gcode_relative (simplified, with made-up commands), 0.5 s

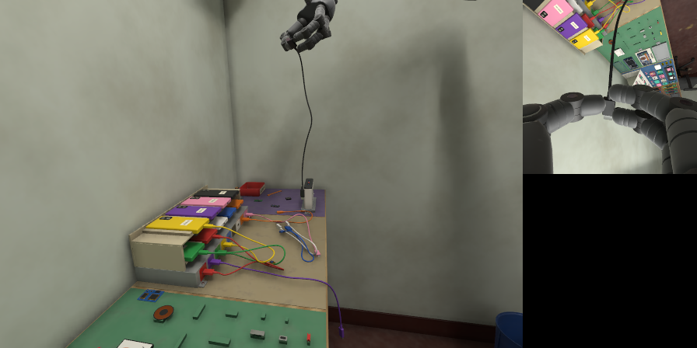R 777 -198 1369, 23 67 -71, -95 33 1, 5, tips 0 -17 160, 15 8 162, -15 14 161. Base. Camera 495 499 1200, 49 -84 -23, -87 -49 -5

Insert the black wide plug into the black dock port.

G91 G1 X0.0 Y0.0 Z0.0 A0.0 B0.0 C0.0 S0.0
